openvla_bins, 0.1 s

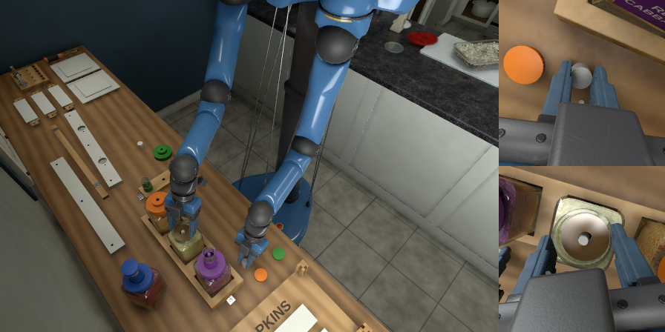R -207 192 957, -14 83 54, -93 -29 22, 61. L -14 320 1044, -21 80 56, -81 -46 35, 23. Base. Camera 1913, 1 -62 -78

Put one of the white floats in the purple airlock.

127 129 127 128 128 128 166 128 128 128 128 128 128 56 128 128 128
